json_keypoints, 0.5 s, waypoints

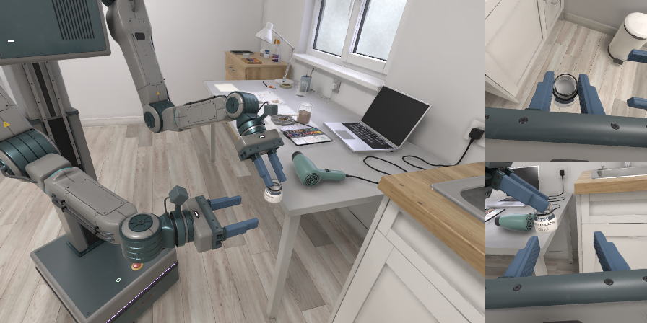R 728 51 150, 45 89 -6, 89 -45 0, 68. L 738 164 178, 72 -26 -64, -34 -94 0, 30. Camera 953 -298 528, -48 71 -52, 81 59 6
{"right": {"points": [673.6, -55.8, 157.0, 688.5, 70.9, 149.6, 767.3, 30.8, 149.5]}, "left": {"points": [651.4, 195.8, 255.3, 729.2, 141.0, 178.1, 746.2, 187.9, 178.0]}}

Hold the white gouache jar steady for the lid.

{"right": {"points": [691.7, -20.5, 154.4, 704.6, 106.6, 147.9, 784.0, 67.8, 147.5]}, "left": {"points": [672.0, 151.4, 264.2, 754.9, 110.3, 187.1, 761.8, 129.4, 187.0]}}
